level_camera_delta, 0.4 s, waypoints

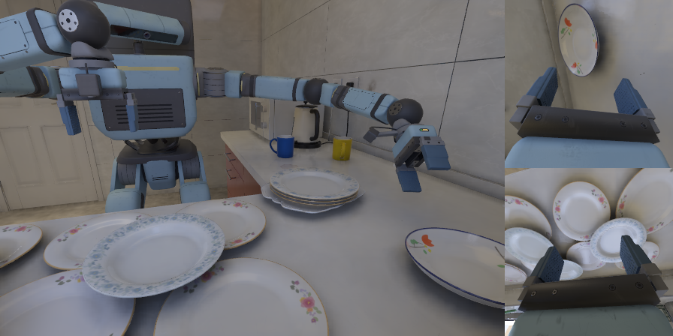R -288 66 481, 0 100 0, 96 0 26, 94. L 361 183 494, -8 67 -73, 6 74 67, 94. Camera 1130, 0 31 95, 100 1 0

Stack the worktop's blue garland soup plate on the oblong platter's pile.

R500500500 L505498498499499499500
